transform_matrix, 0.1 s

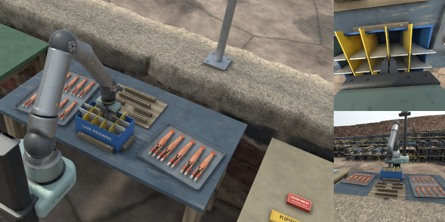R 464 -24 124, 1 0 -100, -1 -100 0, 2. Base. Camera -639 -761 1401, 69 27 -67, 45 -88 11
matrix: 1.000 -0.006 0.007 0.464 -0.006 -1.000 0.001 -0.024 0.007 -0.001 -1.000 0.124; gripper: 0.002
base: 0.000 0.000 0.000

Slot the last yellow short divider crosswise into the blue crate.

matrix: 1.000 -0.006 0.008 0.464 -0.006 -1.000 0.001 -0.024 0.008 -0.001 -1.000 0.124; gripper: 0.028
